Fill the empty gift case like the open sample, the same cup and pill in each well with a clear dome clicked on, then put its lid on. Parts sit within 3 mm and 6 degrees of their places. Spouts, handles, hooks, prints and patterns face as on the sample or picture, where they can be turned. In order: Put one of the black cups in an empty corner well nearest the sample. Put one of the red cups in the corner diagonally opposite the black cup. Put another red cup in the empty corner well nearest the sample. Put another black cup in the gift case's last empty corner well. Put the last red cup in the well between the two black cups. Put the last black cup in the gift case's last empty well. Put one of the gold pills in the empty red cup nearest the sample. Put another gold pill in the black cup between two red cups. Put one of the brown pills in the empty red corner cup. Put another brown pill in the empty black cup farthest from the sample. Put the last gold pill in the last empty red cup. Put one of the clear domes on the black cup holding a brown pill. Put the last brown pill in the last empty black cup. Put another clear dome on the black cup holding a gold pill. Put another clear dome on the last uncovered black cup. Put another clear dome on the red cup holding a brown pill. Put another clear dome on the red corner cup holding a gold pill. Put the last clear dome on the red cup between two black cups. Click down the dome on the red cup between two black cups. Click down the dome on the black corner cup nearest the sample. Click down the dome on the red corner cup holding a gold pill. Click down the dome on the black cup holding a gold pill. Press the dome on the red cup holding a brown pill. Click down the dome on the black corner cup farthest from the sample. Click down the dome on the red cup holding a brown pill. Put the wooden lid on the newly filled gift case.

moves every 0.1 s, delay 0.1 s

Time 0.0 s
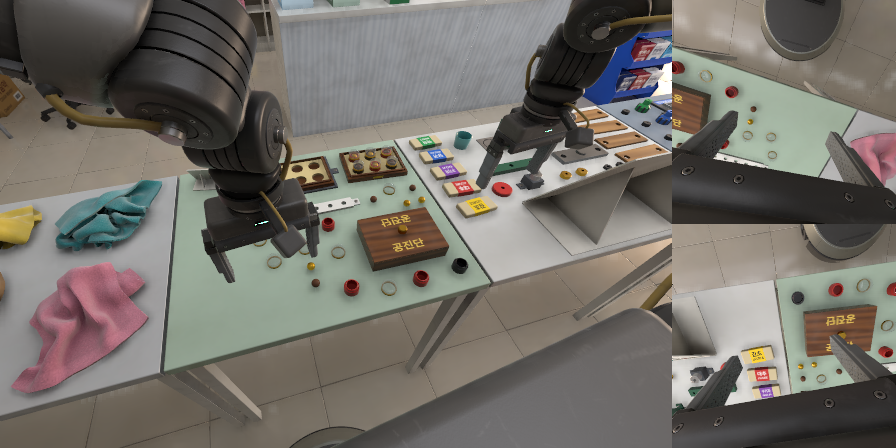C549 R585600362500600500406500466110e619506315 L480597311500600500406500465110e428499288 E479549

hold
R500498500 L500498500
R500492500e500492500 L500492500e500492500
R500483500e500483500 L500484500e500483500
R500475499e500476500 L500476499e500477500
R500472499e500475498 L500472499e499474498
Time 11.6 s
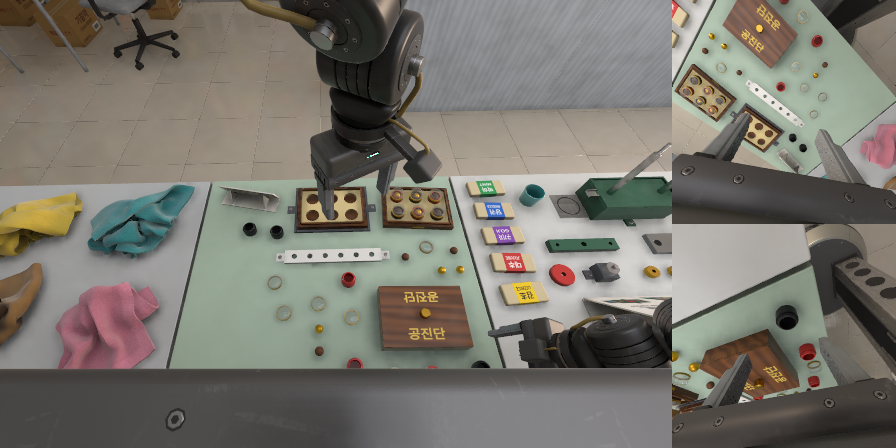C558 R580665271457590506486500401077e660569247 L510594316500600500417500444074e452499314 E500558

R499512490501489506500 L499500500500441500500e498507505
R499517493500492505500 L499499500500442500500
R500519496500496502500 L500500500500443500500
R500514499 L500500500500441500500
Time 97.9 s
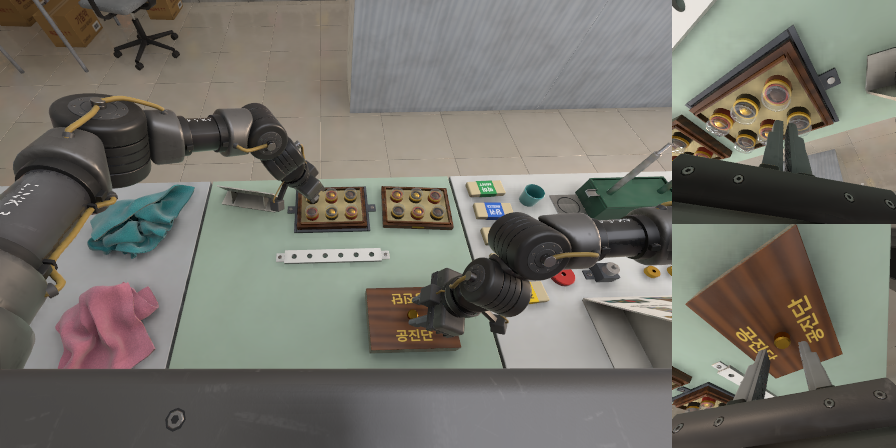C558 R544665295467594509474500404037e628589300 L488669373524594525427500569004e424576328 E500558

L499511492
L499513496
L498514497
L498515498
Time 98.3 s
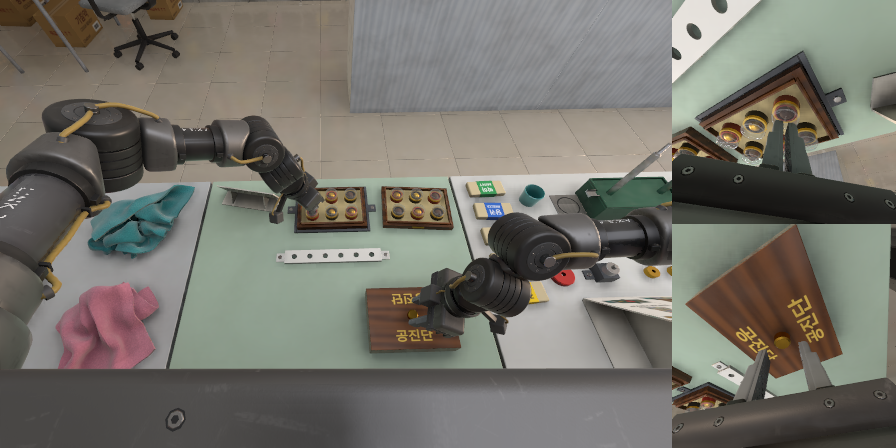C558 R544665295467594509473500404037e628589299 L488671369524594525427500569004e422577328 E500558

hold
hold
L498516498
L498517498
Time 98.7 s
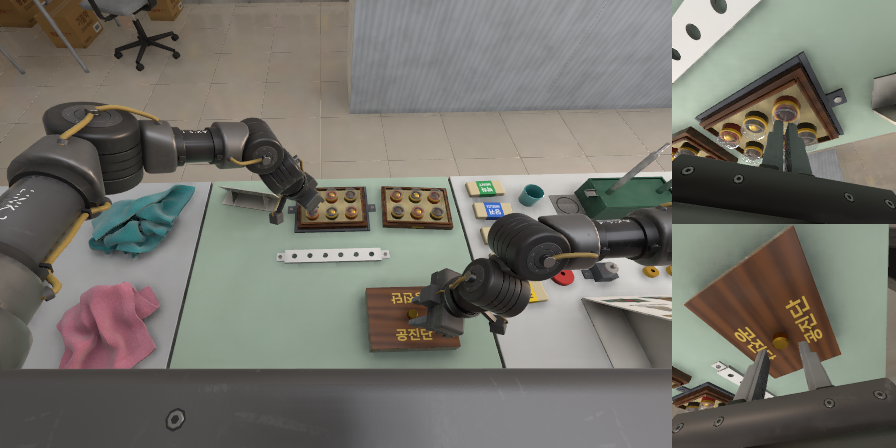C557 R544665296467594510473500404037e628589300 L488671369525593526427500569004e421578328 E500558

hold
hold
hold
hold
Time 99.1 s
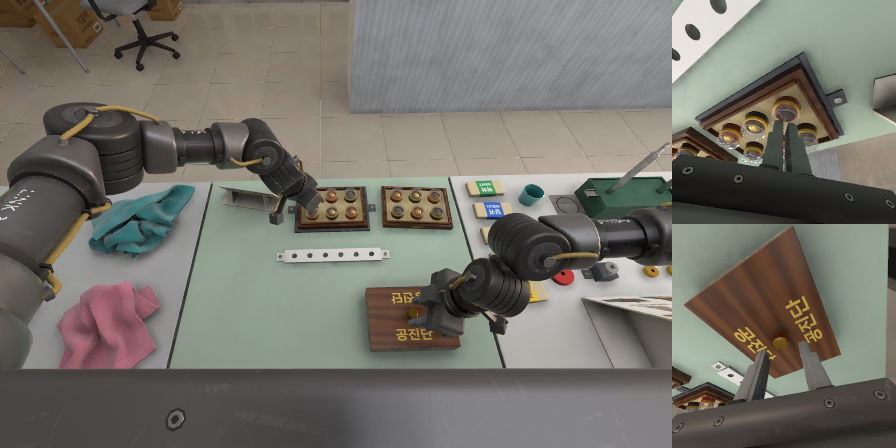C557 R544665296467594510473501404037e628589300 L488672370525593526427500569004e421578328 E500558

R501507503 L499509500
R501513503 L500504501
R501516502 L500502502
R501513501 L500501501
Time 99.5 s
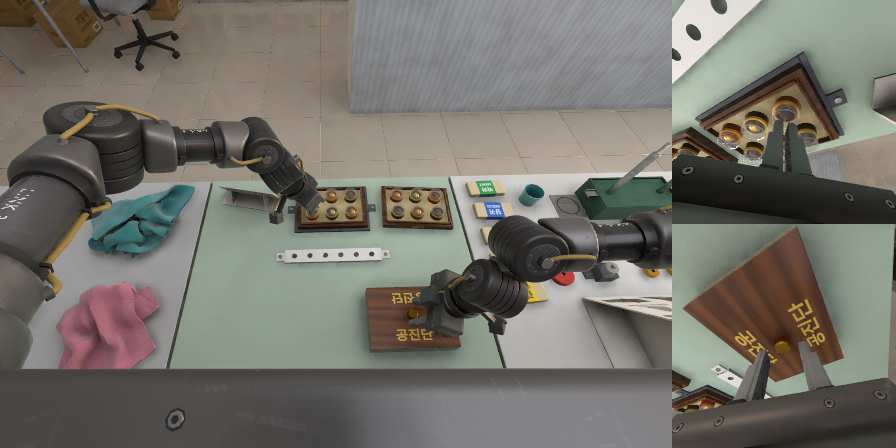C558 R544668296467594509473500404037e629590298 L488671369524594525427500569004e422578328 E500558

R500509500 L500499501
R499505500 L500497501
L500496501
hold
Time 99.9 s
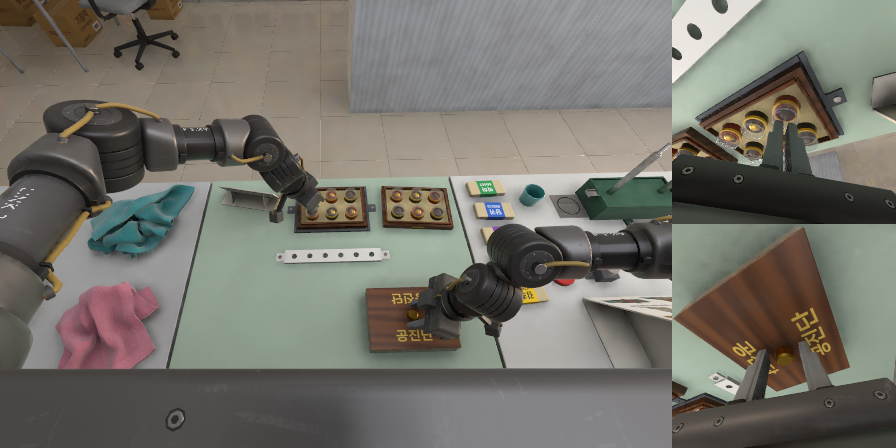C558 R544672295467594509474500404037e629593295 L488671369524594525427500569004e422577327 E500558

hold
R500500500500500500475
hold
hold
hold
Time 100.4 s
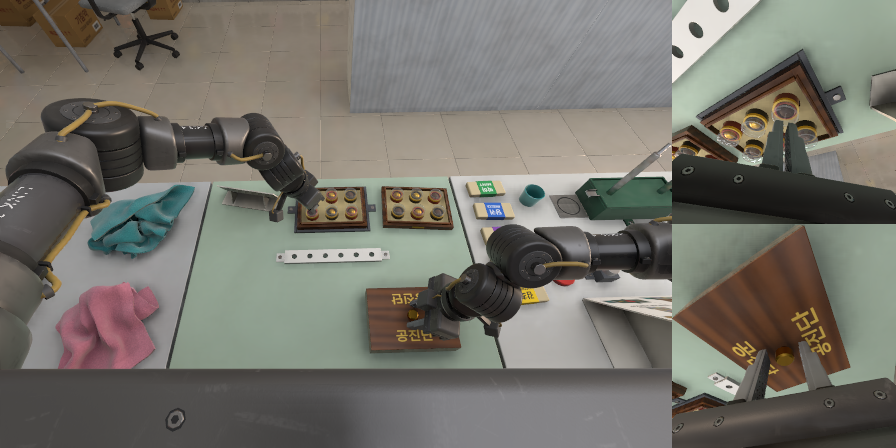C558 R544672296467594509474500404036e629593295 L488670369524594525427500569004e422577327 E500558

hold
hold
R500498500 L499500498
R499485502e497487512 L492495491500499500500
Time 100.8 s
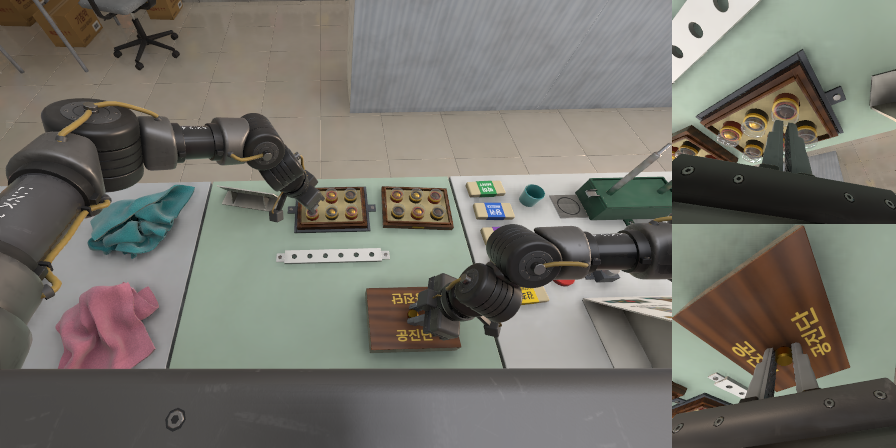C558 R544672296467594509474500404020e629593295 L488670369524594525427500569004e422577327 E500558

R496471506 L483490481501498500500
R487466520 L473488470501497500500e463491493
R479472534 L466491462500496499540e459491490
R473482547 L463494459500495499540e456495486
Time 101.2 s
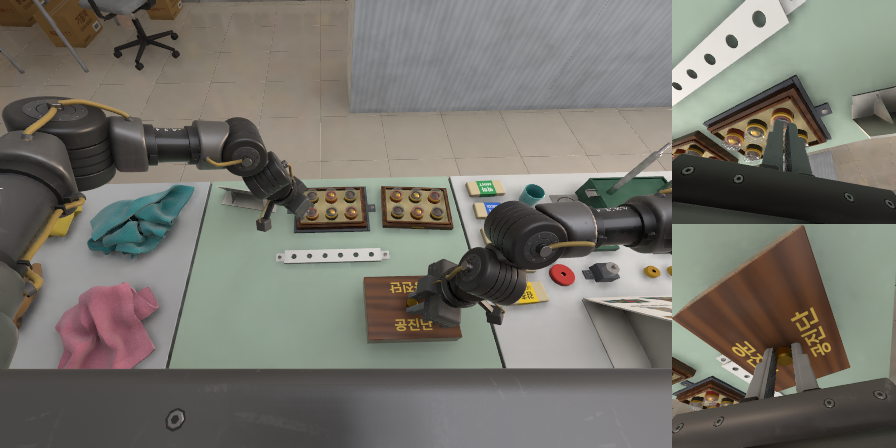C558 R541661301467594509474500404020e626586303 L480667360523594526425499566004e413575326 E500558

R471492551 L464496458500495500540
R471498552 L465496458500496500536
R471499551 L465495459500496500500
R470499551 L464495458500496500500
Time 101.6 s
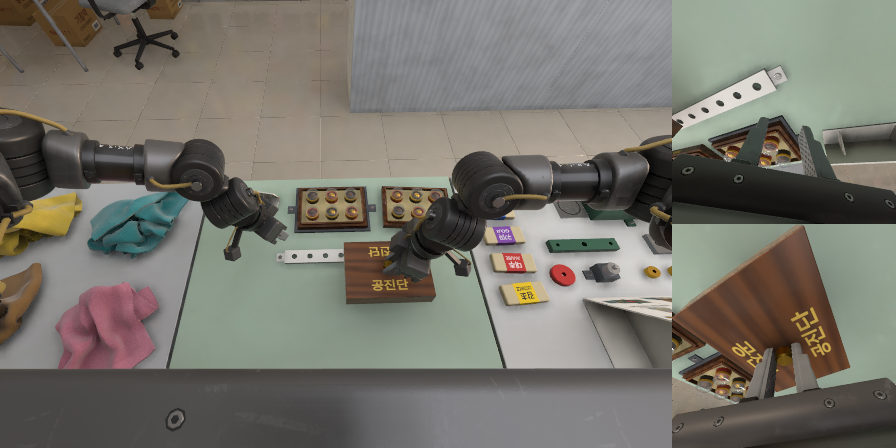C558 R530658321467594509474500404020e614580314 L465664343522593528421500561045e396573319 E500558

R470499550 L464496458500496499500e462498475
R471499551e464493517 L464496458501495499500e462497473
R471500551e462493516 L464496459501495500500
R471499552e459493515 L465495459500496500500
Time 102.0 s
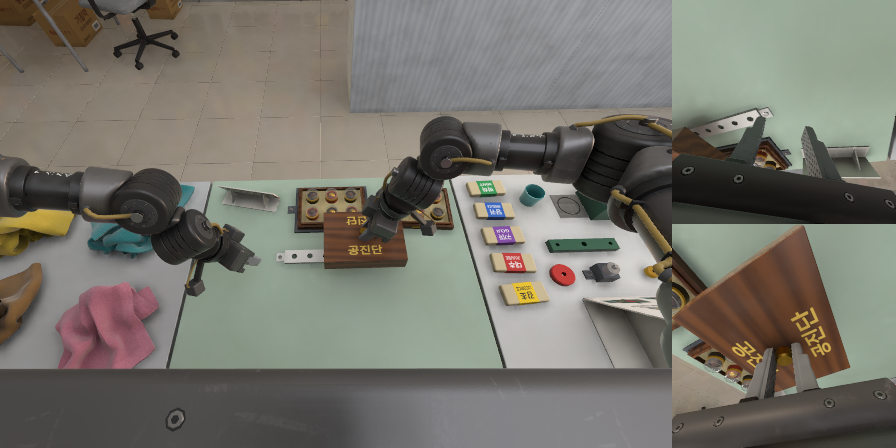C558 R518658342467594508474499404020e601578321 L451662326521593531417500556046e380573309 E500558

R471500552e455493514 L466496460500496500500
R472499551 L472497467500497500500
R472499550 L478498475500497500500
R477500541 L488498487
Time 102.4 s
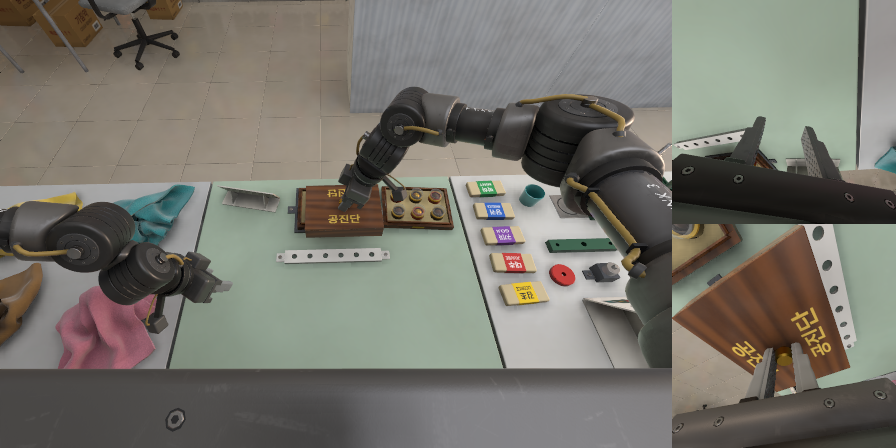C558 R506658363467594508474499404020e583575327 L438661311519593532414500552046e365573295 E500558

R483501531
R492500518
hold
hold
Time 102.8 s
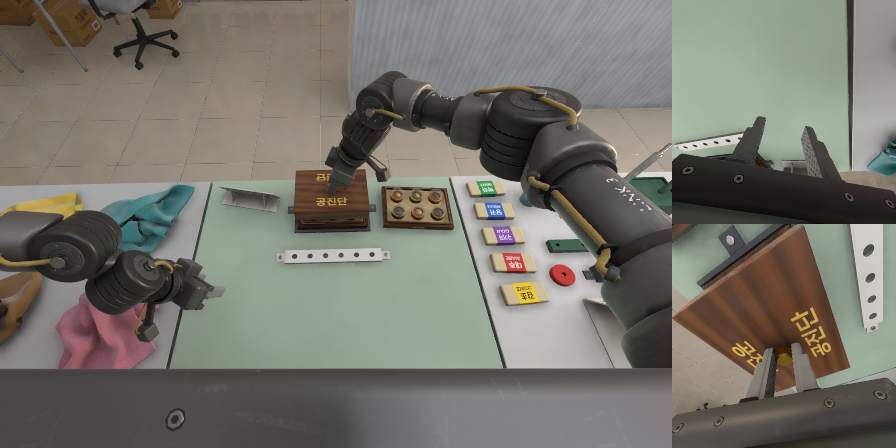C558 R500658374467594509473499404020e567574329 L436660309519593532414500551046e362572291 E500558

hold
hold
hold
R500511500
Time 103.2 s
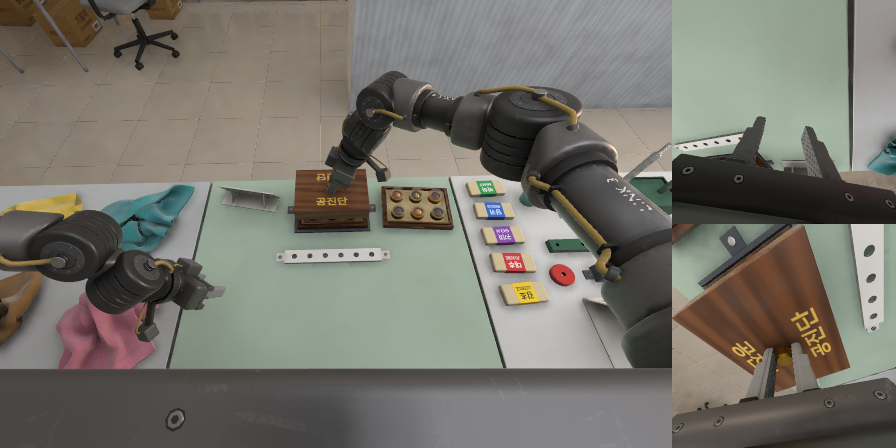C558 R500658374467594509473500404020e567574329 L436660309519593532414500551046e362572291 E500558

R500520500
R500521499
R500514500501500500500
R500508500
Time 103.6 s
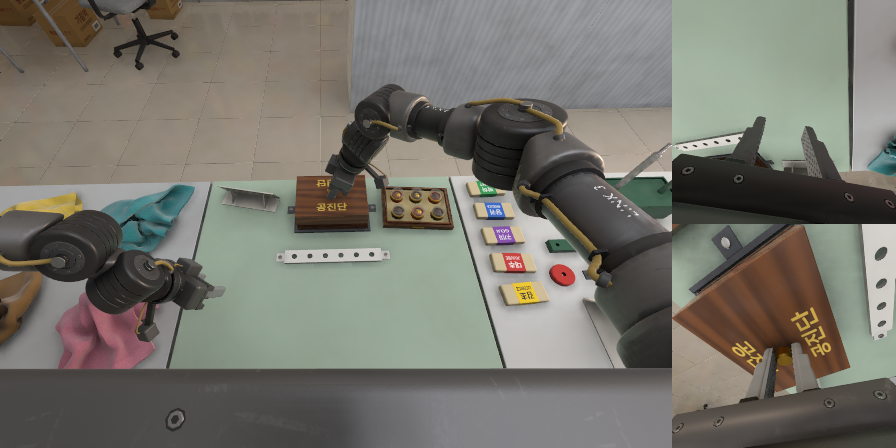C558 R500665374467594509473500404020e565577328 L436660309519593532414500551046e362572291 E500558

R500506500
R501505500
R500505500500500500514
hold
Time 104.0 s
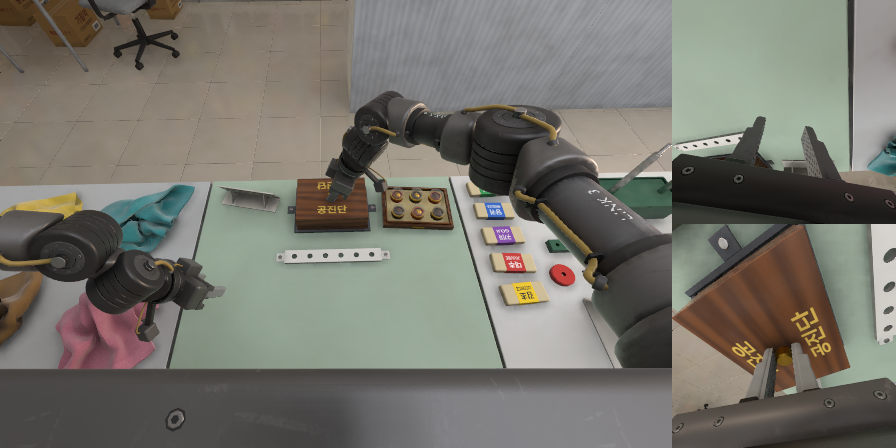C558 R500667374467594509473500404020e564579327 L436660309519593532414500551046e362572291 E500558

R500502499
hold
R501499500
R502491499
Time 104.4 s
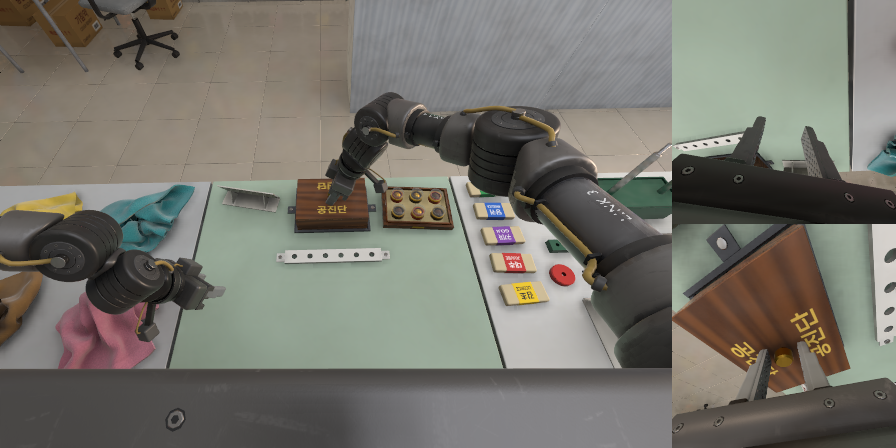C558 R500668374467594509473500404034e564580327 L436660309519593532414500551046e362572291 E500558

R505482499
R518478495
R532481491500500500512
R543484489e551488499
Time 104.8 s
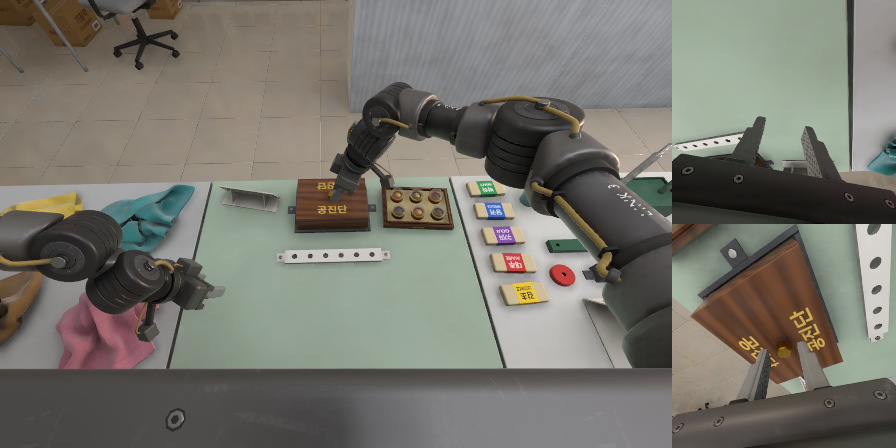C558 R505661373467594510473501404034e570577328 L436660309519593532414500551046e363572291 E500558

R547486487499500500500
R547487487
R545487488
R536490490
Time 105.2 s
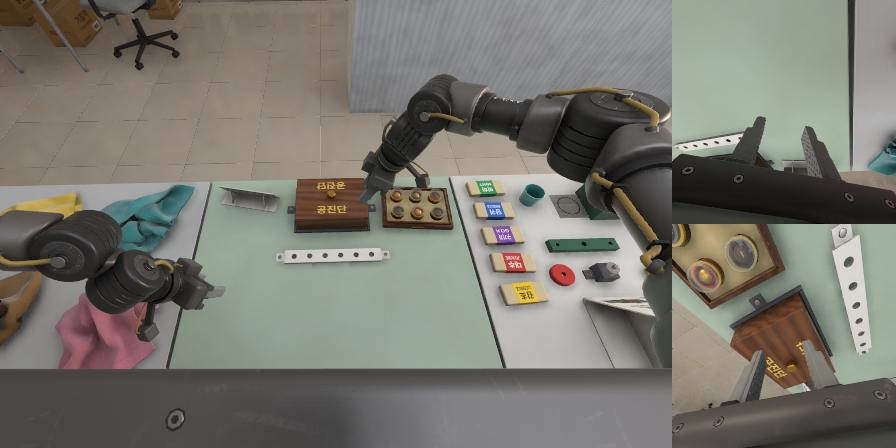C558 R523655368467594510473500404046e590572326 L436660309519593532414500551046e362572291 E500558

R527494492
R514497495
hold
hold
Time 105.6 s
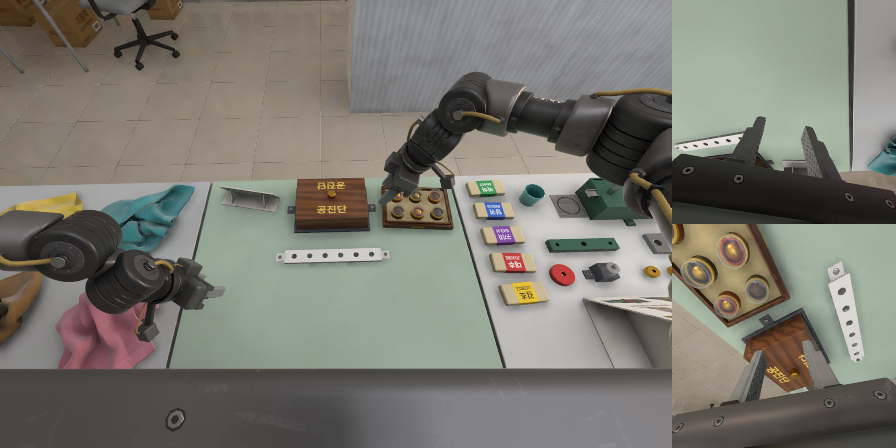C558 R532653365467594509473500404046e602571323 L436660309519593532414500551046e362572291 E500558

hold
hold
hold
hold
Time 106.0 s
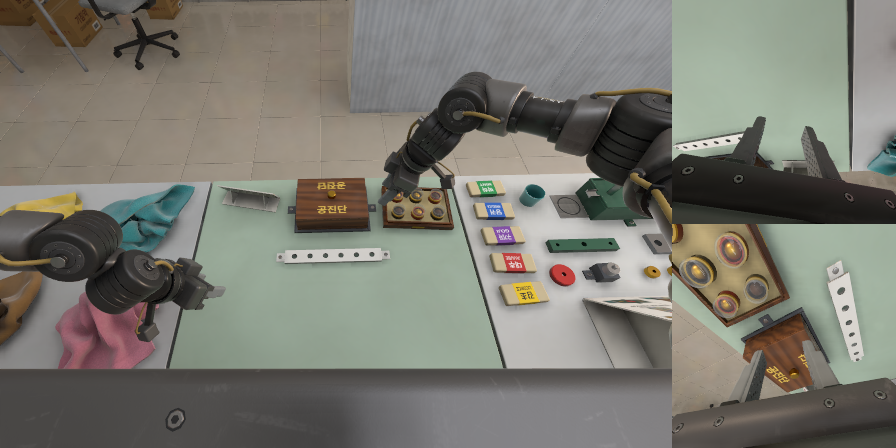C558 R532653365467594509473500404046e602571323 L436660309519593532414500551046e362572291 E500558

hold
hold
hold
hold
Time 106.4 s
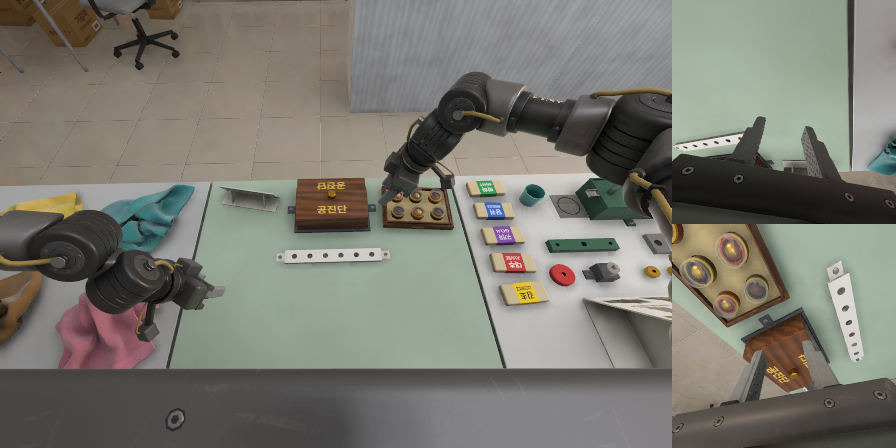C558 R532653365467594509473500404046e602571323 L436660309519593532414500551046e362572291 E500558

hold
hold
hold
hold
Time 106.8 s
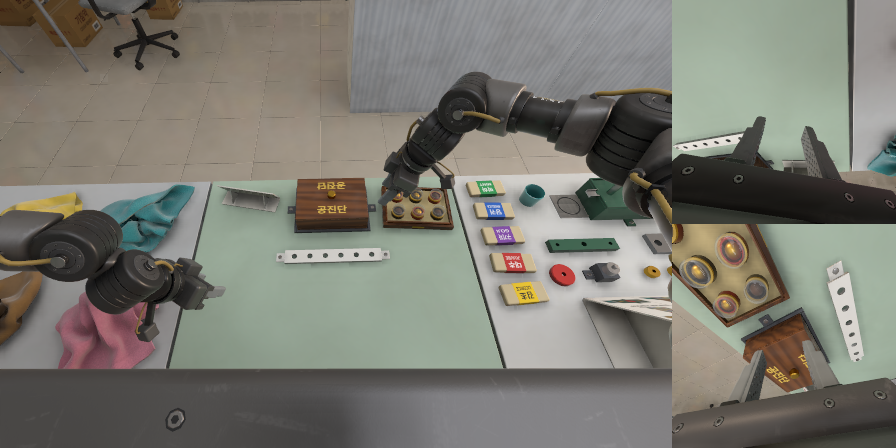C558 R532653365467594509473500404046e602571323 L436660309519593532414500551046e362572291 E500558

done
